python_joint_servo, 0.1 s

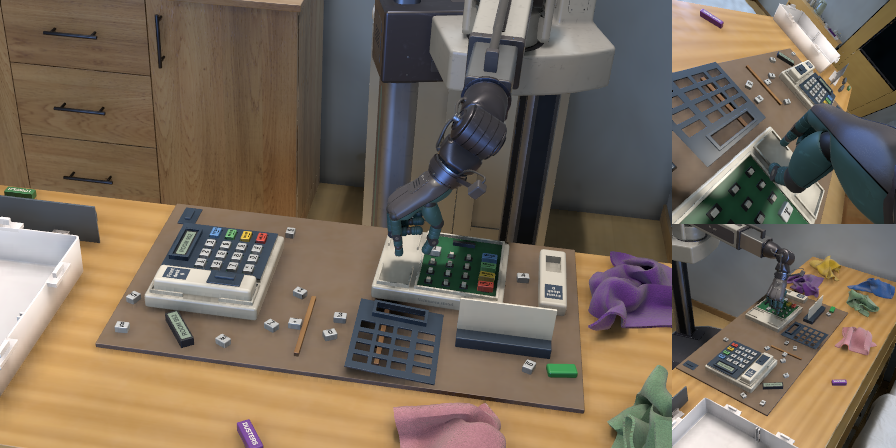R joints 20 84 102 -31 -77 80, 602 -285 98, 1 10 -100, -7 -99 -10, 13, tips 15 25 122, 15 70 123, 7 36 87, -8 31 78, -18 32 70. Torso joints 711. Base. Camera 1940 -592 1025, -83 11 -54, 11 99 3
arm.servo_j([0.342, 1.462, 0.102, -0.541, -1.340, 1.395])
arm.gripper.move(0.013)
arm.move_thumb(0.015, 0.025, 0.122)
arm.move_index(0.015, 0.070, 0.123)
arm.move_middle(0.007, 0.036, 0.087)
arm.move_ring(-0.008, 0.031, 0.078)
arm.move_little(-0.018, 0.032, 0.070)
torso.move(0.711)
base.move(0.000, 0.000, 0.000)

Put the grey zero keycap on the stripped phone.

arm.servo_j([0.408, 1.463, 0.139, -0.534, -1.191, 1.168])
arm.move_index(0.016, 0.070, 0.123)
